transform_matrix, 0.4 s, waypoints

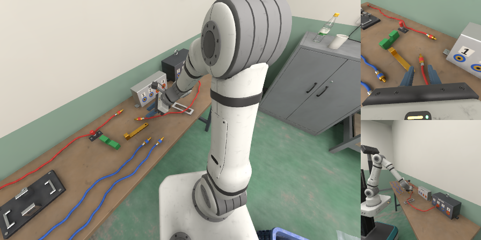R 458 244 64, 6 76 -65, 100 -6 1, 36. Base. Camera -2 140 561, 61 -8 -79, -13 -99 0
matrix: 0.032 0.998 0.056 0.458 0.652 -0.063 0.756 0.244 0.758 0.012 -0.653 0.064; gripper: 0.036
base: 0.000 0.000 0.000

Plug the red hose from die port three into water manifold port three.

matrix: -0.027 1.000 -0.004 0.463 0.654 0.021 0.756 0.295 0.756 0.018 -0.655 0.037
base: 0.000 0.000 0.001
